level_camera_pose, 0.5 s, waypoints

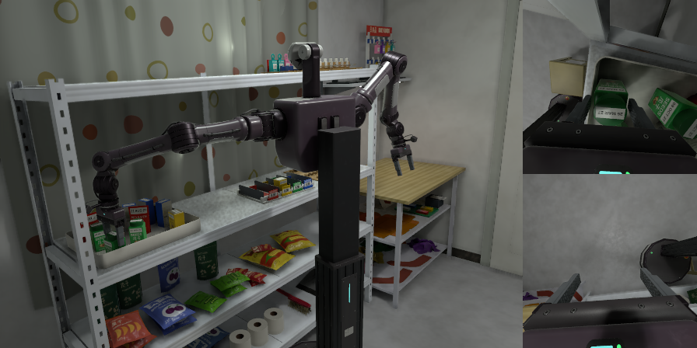R 688 505 1855, 23 95 -20, -74 4 -67, 110. L -549 556 1278, 0 100 0, -80 0 61, 67. Base. Camera 633, -1 26 97, 100 5 0
R672626714523595480426504433110 L363639570500600500420500561067 B500500500

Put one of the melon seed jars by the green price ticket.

L363639570500600500421500561027
